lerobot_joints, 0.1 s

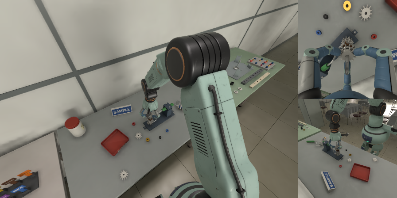R joints -2 31 105 -1 38 -29, 475 15 119, -1 0 -100, 86 52 -1, 34, tips 0 -26 132, 22 12 132, -22 12 132. Torso joints 291. Base. Camera 46 182 755, 65 -24 -73, -35 -94 0
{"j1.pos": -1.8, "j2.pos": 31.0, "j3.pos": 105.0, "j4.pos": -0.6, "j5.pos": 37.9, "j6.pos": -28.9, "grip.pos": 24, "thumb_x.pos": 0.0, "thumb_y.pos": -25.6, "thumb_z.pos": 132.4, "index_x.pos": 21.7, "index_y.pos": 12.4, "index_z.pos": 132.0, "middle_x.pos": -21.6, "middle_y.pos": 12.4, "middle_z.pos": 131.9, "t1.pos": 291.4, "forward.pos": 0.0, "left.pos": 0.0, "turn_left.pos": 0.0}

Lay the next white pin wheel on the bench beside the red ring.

{"j1.pos": -1.8, "j2.pos": 30.2, "j3.pos": 105.0, "j4.pos": -0.6, "j5.pos": 38.7, "j6.pos": -28.9, "grip.pos": 14, "thumb_x.pos": 0.0, "thumb_y.pos": -20.3, "thumb_z.pos": 130.3, "index_x.pos": 15.3, "index_y.pos": 8.9, "index_z.pos": 129.0, "middle_x.pos": -15.1, "middle_y.pos": 8.4, "middle_z.pos": 128.8, "t1.pos": 291.4, "forward.pos": 0.1, "left.pos": 0.0, "turn_left.pos": 0.0}
